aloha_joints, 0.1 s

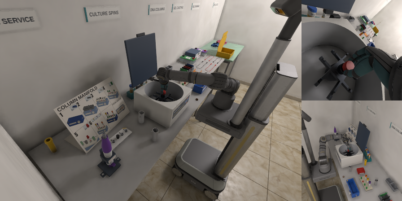R joints -85 62 -76 84 24 81 95, 448 197 928, 1 2 -100, 13 -99 -2, 27, tips 11 18 105, 18 57 105, 3 58 105. Torso joints 517. Base. Camera 23 1004 1517, 44 -67 -60, -81 -58 5
[-1.476, 1.085, -1.325, 1.470, 0.422, 1.408, 1.660, 0.34, 0.011, 0.018, 0.105, 0.018, 0.057, 0.105, 0.003, 0.058, 0.105, 0.517, 0.000, 0.000, 0.000]

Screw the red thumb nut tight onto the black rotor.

[-1.233, 1.174, -1.285, 1.171, 0.552, 1.800, 2.066, 0.15, 0.015, 0.036, 0.101, 0.017, 0.049, 0.103, 0.004, 0.052, 0.103, 0.517, 0.000, 0.000, 0.000]
